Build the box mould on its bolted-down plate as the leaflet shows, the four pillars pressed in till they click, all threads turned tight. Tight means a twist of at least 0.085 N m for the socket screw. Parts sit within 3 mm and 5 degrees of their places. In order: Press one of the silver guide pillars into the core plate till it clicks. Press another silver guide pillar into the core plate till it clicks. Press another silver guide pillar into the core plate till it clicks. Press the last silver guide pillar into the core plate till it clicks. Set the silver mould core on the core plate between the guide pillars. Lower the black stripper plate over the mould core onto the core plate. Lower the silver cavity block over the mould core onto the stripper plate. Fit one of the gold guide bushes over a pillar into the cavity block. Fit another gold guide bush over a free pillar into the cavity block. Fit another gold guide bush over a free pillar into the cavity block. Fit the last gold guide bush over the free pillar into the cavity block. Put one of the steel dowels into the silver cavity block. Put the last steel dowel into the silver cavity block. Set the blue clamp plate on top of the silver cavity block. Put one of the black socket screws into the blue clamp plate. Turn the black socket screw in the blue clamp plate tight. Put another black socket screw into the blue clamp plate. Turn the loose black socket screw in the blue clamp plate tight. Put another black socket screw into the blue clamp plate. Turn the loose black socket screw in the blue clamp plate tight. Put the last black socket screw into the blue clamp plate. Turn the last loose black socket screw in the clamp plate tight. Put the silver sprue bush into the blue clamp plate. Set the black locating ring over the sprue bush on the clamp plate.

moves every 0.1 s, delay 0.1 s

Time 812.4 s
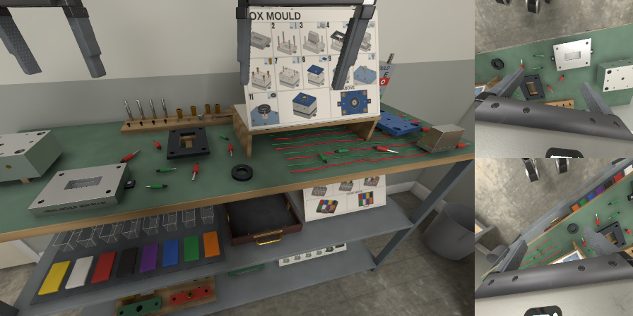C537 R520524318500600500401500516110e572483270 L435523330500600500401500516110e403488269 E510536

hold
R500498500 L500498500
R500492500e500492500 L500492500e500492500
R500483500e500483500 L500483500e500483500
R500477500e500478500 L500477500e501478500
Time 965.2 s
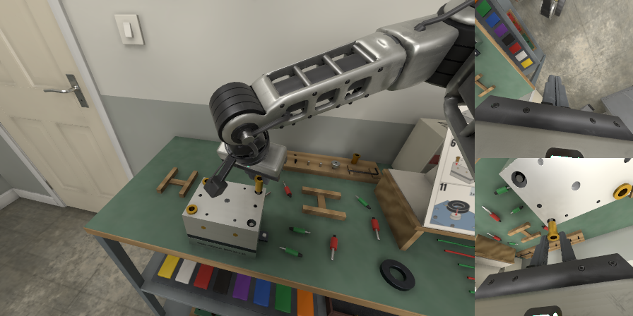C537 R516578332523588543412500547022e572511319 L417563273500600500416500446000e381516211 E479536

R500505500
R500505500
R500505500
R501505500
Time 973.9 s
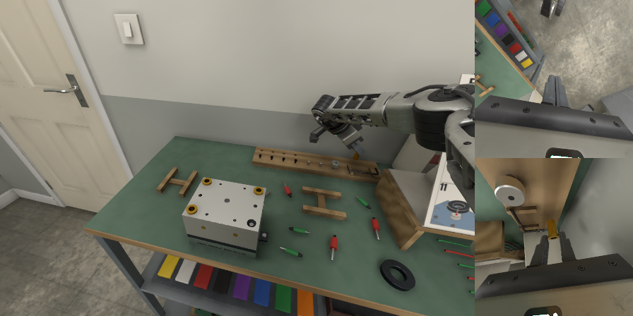C537 R605595388572569505493500600022e585536320 L417563273500600500416500446000e381516211 E479536

R468472483500491500500
R458482476500490500500
R456490470500491500500
R456494466499492500500
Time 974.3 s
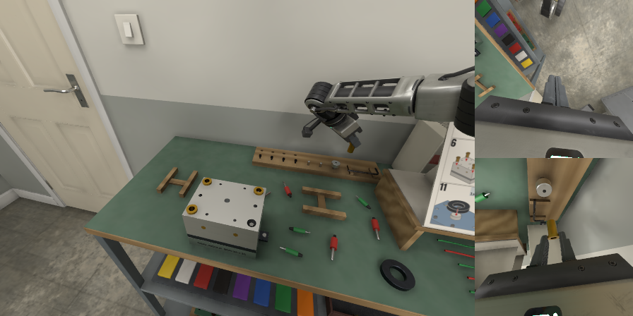C537 R591585380570570516478499598022e593528316 L417563273500600500416500446000e381516211 E479536

R456495464499492500500e502491497
R457496463499491500500
R457496463500491500500
R457496464500492500500
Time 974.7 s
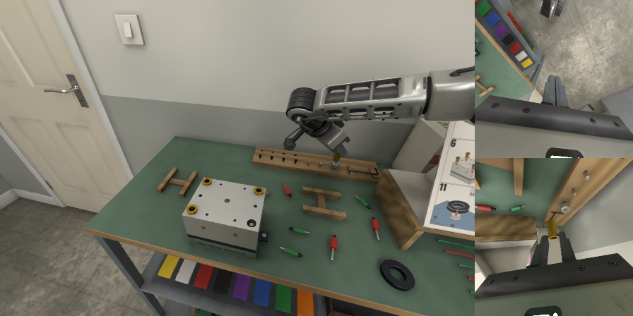C537 R573582365568569525466500594022e595525314 L417563273500600500416500446000e381516211 E479536

R457495464499492500500
R457495464499492500500e479487509
R457496463499491500500e472479509
R456496463499491500500e465476509
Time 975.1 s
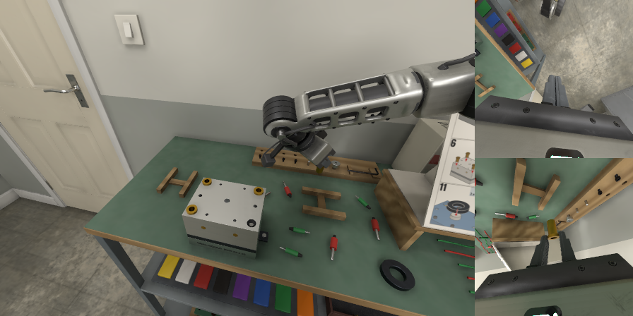C537 R555580349564569534454499589022e589522316 L417563273500600500416500446000e381516211 E479536

R456496463499492500500e459474508
R456495463500492500500e452470505
R457495463500492500500e449471501
R457496463499491500500e446472496
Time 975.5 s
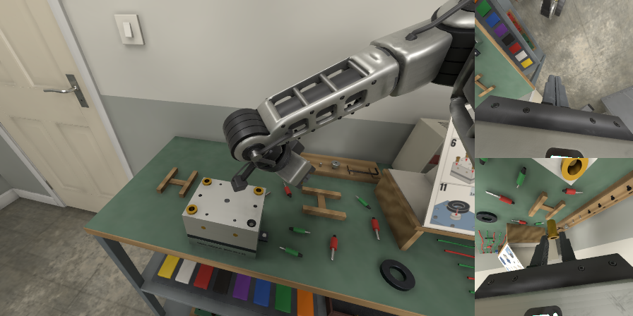C537 R537578333559569542442499582022e572510319 L417563273500600500416500446000e381516211 E479536

R456496464499491500500e445477493
R456495463499491501500e444479487
R458497464499492501500e447482484
R466503471499493500500e455492487
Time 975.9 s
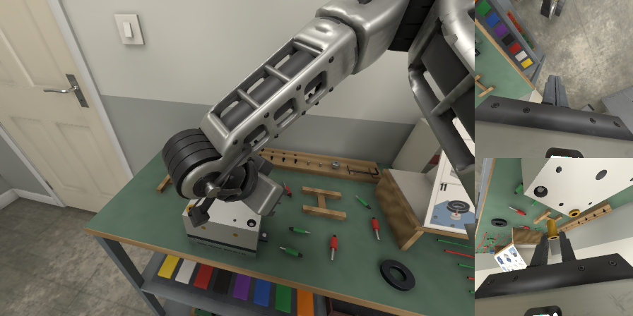C537 R520575317553569550432500573022e549500315 L417563273500600500416500446000e381516211 E479536

R475508479499494500500e467502494
R486508489
hold
hold
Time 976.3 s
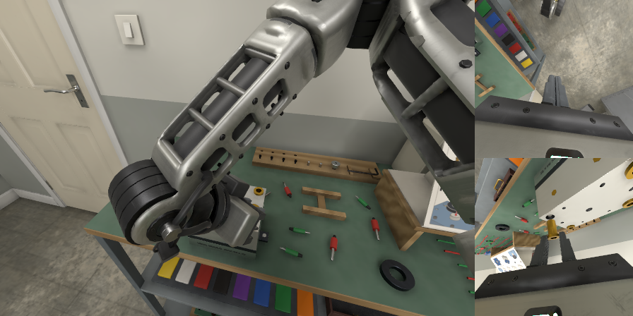C537 R511578310549569553427500568022e535499312 L417563273500600500416500446000e381516211 E479536

R500500500500499500500
hold
hold
R500501500499500501500
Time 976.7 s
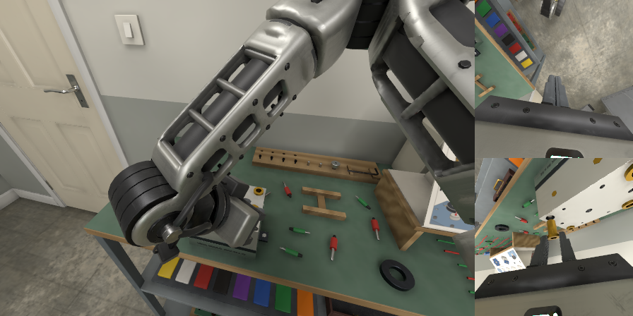C537 R511578310549569553426500568022e535499312 L417563273500600500416500446000e381516211 E479536

R500503500499500502500
R500504500499500502500
R500504500
R500505500
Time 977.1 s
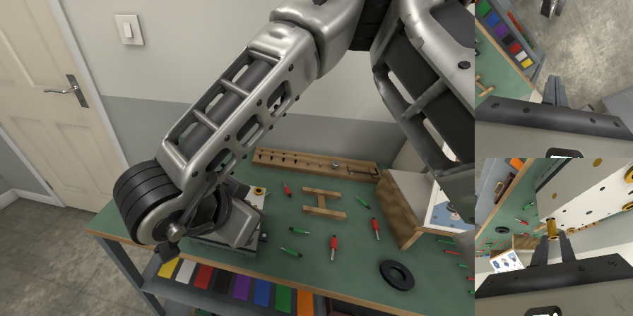C537 R511579310547571552426500568022e536499312 L417563273500600500416500446000e381516211 E479536

R500506500
hold
hold
hold
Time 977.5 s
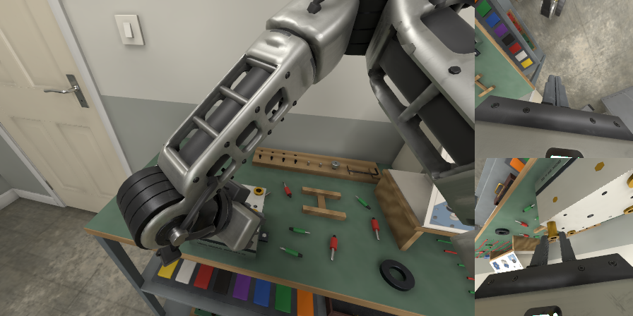C537 R511581310547571552426500568022e535500313 L417563273500600500416500446000e381516211 E479536

R500505500
R500509500
R500511500
R500510500
R500507500
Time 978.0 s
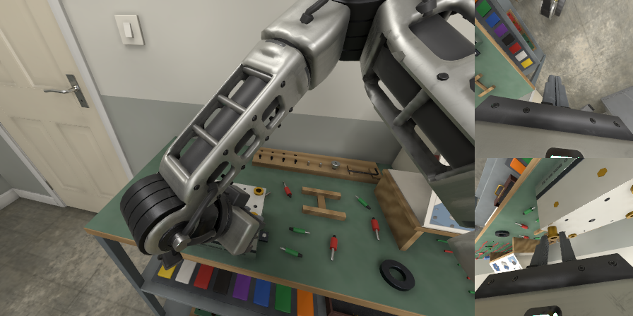C537 R511584310547571552426500568022e534502313 L417563273500600500416500446000e381516211 E479536

R500504500
R500502500
hold
hold
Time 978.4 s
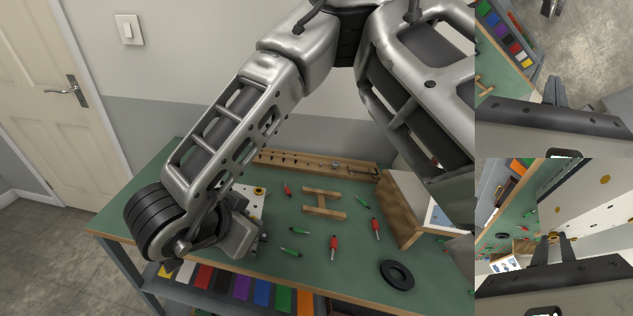C537 R511586310547571552426500568022e532504314 L417563273500600500416500446000e381516211 E479536

R500500500500500500517
hold
hold
hold
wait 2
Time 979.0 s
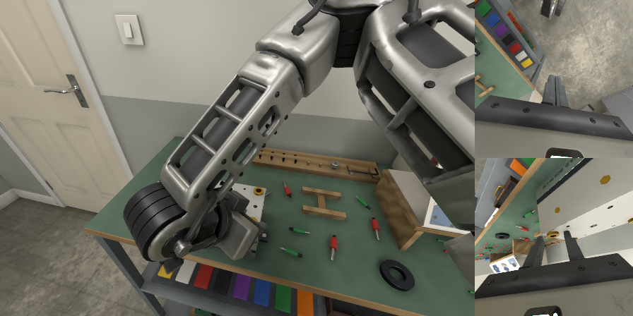C537 R511586310547571552426500568039e532504314 L417563273500600500416500446000e381516211 E479536

hold
R500496500
R501492501500502501500
R504484504500508504500
R509480510500514508486
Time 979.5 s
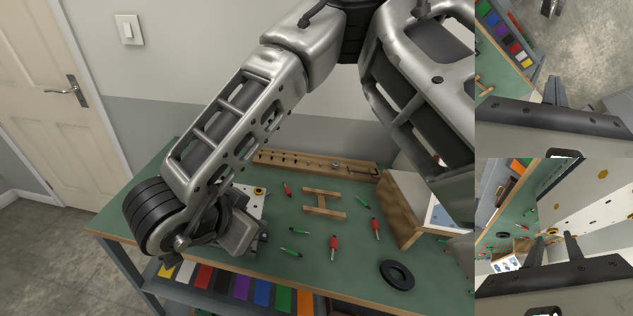C537 R511584310548572551428499570039e534503314 L417563273500600500416500446000e381516211 E479536

R519489522500519511500
R527502533500521512500
R530510539500521512500
R530511539500520512500e552511503
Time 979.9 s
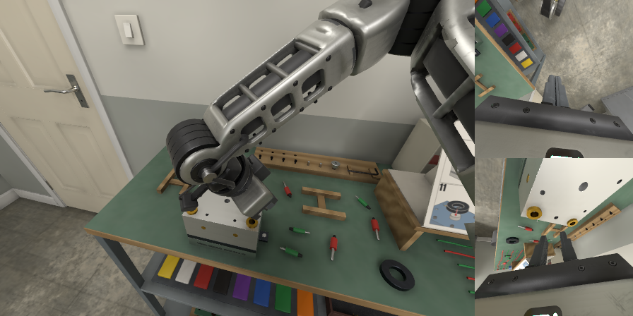C537 R519581321548580537451489587025e551501316 L417563273500600500416500446000e381516211 E479536

R530511539500520512500e549512499
R530511539500520512500e548520499
R530511539500521512500e545526499
R529511540500521512500e541530498
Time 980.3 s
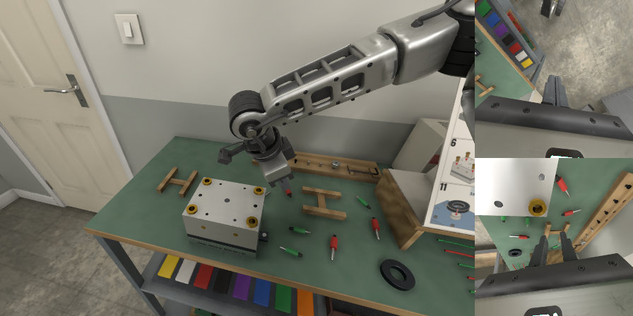C537 R532586338541588522482484597025e573507317 L417563273500600500416500446000e381516211 E479536

R529511540500520512500e534528496
R529511539500520512500e526522495
R529511540500520512500
R528511540500520512500
